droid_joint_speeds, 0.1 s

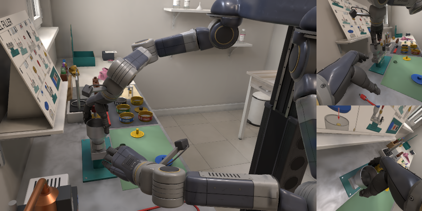R joints 22 72 -89 82 38 -105 114, 548 -153 205, 0 0 -100, 53 -85 0, 85, tips 15 -4 124, 24 97 125, 6 97 125, -10 41 63, -22 39 57. L joints 60 38 -84 83 105 -52 -44, 471 46 175, -13 -66 -74, -67 61 -43, 96, tips 15 12 123, 21 -106 124, 4 -106 125, -13 -107 122, -28 -104 102. Torso joints 649. Base. Camera 582 623 619, -28 -87 -40, -96 29 5

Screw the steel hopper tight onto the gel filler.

[0.49, 0.06, -0.25, 0.56, -0.15, 0.73, -0.92, 0.12, 0.000, 0.000, 0.000, 0.000, 0.000, 0.000, 0.000, 0.000, 0.000, 0.000, 0.000, 0.000, -0.005, 0.000, 0.015, 0.00, 0.00, 0.00, 0.00, 0.00, 0.00, 0.00, 0.00, 0.000, 0.000, 0.000, 0.000, 0.000, 0.000, 0.000, 0.000, 0.000, 0.000, 0.000, 0.000, 0.000, 0.000, 0.000, 0.001, 0.000, 0.000, 0.00]
